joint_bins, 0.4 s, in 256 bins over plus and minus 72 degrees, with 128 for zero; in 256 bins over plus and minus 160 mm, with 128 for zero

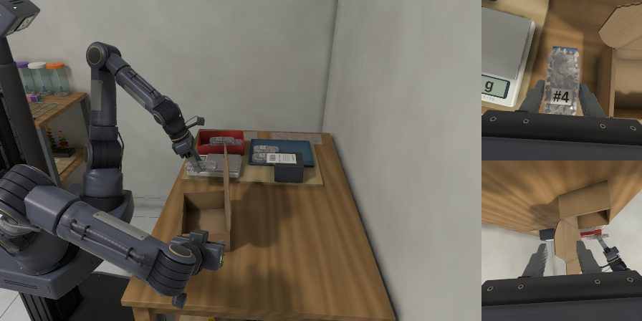R joints 15 42 3 63 38 85 74, 582 -175 171, 2 87 -49, -100 4 2, 45. L joints -42 -1 -33 124 -46 44 52, 404 255 125, 40 13 -91, 30 -95 0, 52. Torso joints 368. Base. Camera 791 -771 741, -19 85 -48, 98 22 0

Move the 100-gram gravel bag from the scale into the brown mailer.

128 128 128 128 128 128 128 103 114 150 133 118 135 129 147 112 128 128 128 128
